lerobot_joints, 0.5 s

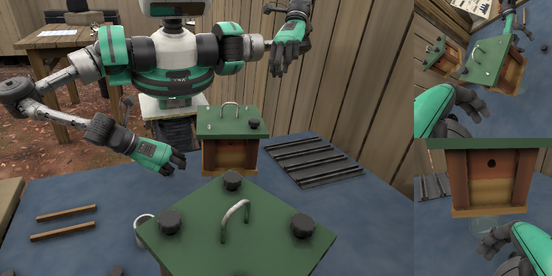R joints 65 66 -65 117 113 -52 -4, 403 -88 81, -43 40 -81, 65 76 3, 44, tips 15 17 124, 23 76 125, 7 76 125, -10 41 66, -21 39 60. L joints 115 94 -65 130 118 -81 -14, 357 263 305, 12 7 -99, -58 82 -1, 40, tips 15 -19 124, 24 -74 126, 6 -74 125, -10 -40 66, -21 -39 60. Torso joints 198. Base. Camera 994 -168 513, -82 26 -51, 30 95 0
{"right_j1.pos": 65.3, "right_j2.pos": 66.0, "right_j3.pos": -65.2, "right_j4.pos": 116.8, "right_j5.pos": 112.6, "right_j6.pos": -51.8, "right_j7.pos": -3.9, "right_grip.pos": 46, "right_thumb_x.pos": 15.0, "right_thumb_y.pos": 17.0, "right_thumb_z.pos": 124.3, "right_index_x.pos": 23.4, "right_index_y.pos": 76.5, "right_index_z.pos": 125.4, "right_middle_x.pos": 6.7, "right_middle_y.pos": 75.9, "right_middle_z.pos": 124.9, "right_ring_x.pos": -9.9, "right_ring_y.pos": 40.6, "right_ring_z.pos": 66.1, "right_little_x.pos": -20.9, "right_little_y.pos": 38.8, "right_little_z.pos": 59.9, "left_j1.pos": 114.9, "left_j2.pos": 94.2, "left_j3.pos": -65.1, "left_j4.pos": 130.3, "left_j5.pos": 118.1, "left_j6.pos": -81.2, "left_j7.pos": -13.9, "left_grip.pos": 42, "left_thumb_x.pos": 15.2, "left_thumb_y.pos": -19.0, "left_thumb_z.pos": 124.0, "left_index_x.pos": 23.9, "left_index_y.pos": -74.5, "left_index_z.pos": 125.5, "left_middle_x.pos": 5.9, "left_middle_y.pos": -74.5, "left_middle_z.pos": 125.0, "left_ring_x.pos": -9.9, "left_ring_y.pos": -40.1, "left_ring_z.pos": 66.2, "left_little_x.pos": -21.5, "left_little_y.pos": -38.7, "left_little_z.pos": 59.8, "t1.pos": 197.7, "forward.pos": 0.0, "left.pos": 0.0, "turn_left.pos": 0.0}

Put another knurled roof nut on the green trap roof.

{"right_j1.pos": 68.0, "right_j2.pos": 63.3, "right_j3.pos": -63.8, "right_j4.pos": 120.9, "right_j5.pos": 107.7, "right_j6.pos": -62.3, "right_j7.pos": -26.1, "right_grip.pos": 46, "right_thumb_x.pos": 14.8, "right_thumb_y.pos": 17.0, "right_thumb_z.pos": 124.3, "right_index_x.pos": 23.4, "right_index_y.pos": 76.6, "right_index_z.pos": 125.4, "right_middle_x.pos": 6.7, "right_middle_y.pos": 75.8, "right_middle_z.pos": 125.4, "right_ring_x.pos": -10.0, "right_ring_y.pos": 40.4, "right_ring_z.pos": 65.4, "right_little_x.pos": -20.7, "right_little_y.pos": 38.8, "right_little_z.pos": 60.0, "left_j1.pos": 118.3, "left_j2.pos": 96.5, "left_j3.pos": -70.0, "left_j4.pos": 129.3, "left_j5.pos": 119.1, "left_j6.pos": -81.7, "left_j7.pos": -20.1, "left_grip.pos": 42, "left_thumb_x.pos": 15.7, "left_thumb_y.pos": -19.5, "left_thumb_z.pos": 124.0, "left_index_x.pos": 23.9, "left_index_y.pos": -74.5, "left_index_z.pos": 125.5, "left_middle_x.pos": 6.0, "left_middle_y.pos": -75.0, "left_middle_z.pos": 125.1, "left_ring_x.pos": -9.9, "left_ring_y.pos": -40.1, "left_ring_z.pos": 65.9, "left_little_x.pos": -21.3, "left_little_y.pos": -38.6, "left_little_z.pos": 59.8, "t1.pos": 196.1, "forward.pos": 0.0, "left.pos": 0.1, "turn_left.pos": 0.0}
